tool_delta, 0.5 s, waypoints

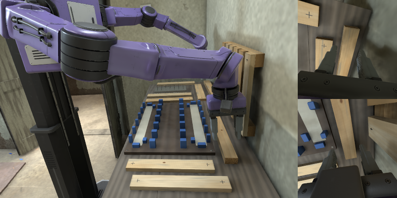R 198 323 483, 7 100 -1, 99 -7 -15, 54. L 323 331 1136, 17 98 -3, 98 -17 -11, 46. Base. Camera 1193, -4 36 93, 100 10 0

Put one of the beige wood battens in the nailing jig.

R500501510500500500492 L500500500 B500500500
